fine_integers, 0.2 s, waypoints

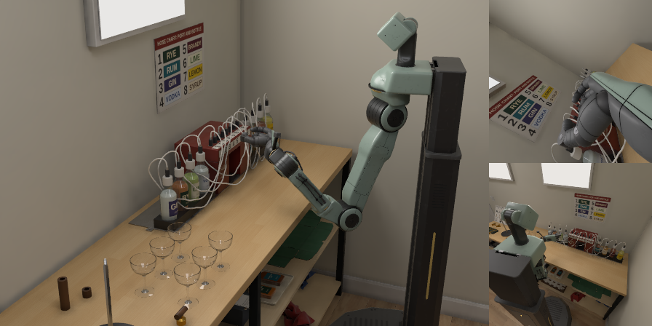R 593 16 313, 95 -29 14, -30 -95 0, 27, tips 22 24 129, 22 88 130, 8 53 90, -13 49 80. Base. Camera 155 2368 1125, 17 -91 -37, -98 -19 0
59255,1646,31282,19026,-2903,21883,2730,2207,2412,12853,2248,8839,13042,750,5264,8997,-1337,4858,7979,0,0,0

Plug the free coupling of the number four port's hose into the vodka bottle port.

done
